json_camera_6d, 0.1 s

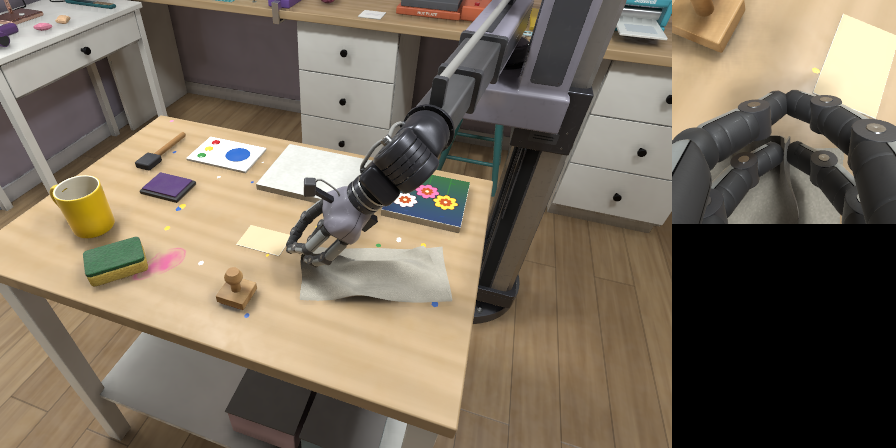R -59 44 759, -65 54 54, -6 -74 67, 0, tips 18 -3 148, 18 7 148, -18 8 148, -18 -8 148. Camera 1340, 1 -75 -66
{"arm": {"position": [-0.059, 0.044, 0.759], "rotation": [-0.761, -0.404, -0.507, -0.058, -0.737, 0.674], "gripper": 0.000, "thumb": [0.018, -0.003, 0.148], "index": [0.018, 0.007, 0.148], "middle": [-0.018, 0.008, 0.148], "ring": [-0.018, -0.008, 0.148]}}

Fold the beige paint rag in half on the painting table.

{"arm": {"position": [-0.057, 0.041, 0.763], "rotation": [-0.793, -0.351, -0.498, 0.006, -0.822, 0.570], "gripper": 0.000, "thumb": [0.018, 0.012, 0.140], "index": [0.018, -0.016, 0.137], "middle": [-0.018, -0.014, 0.138], "ring": [-0.018, 0.013, 0.137]}}
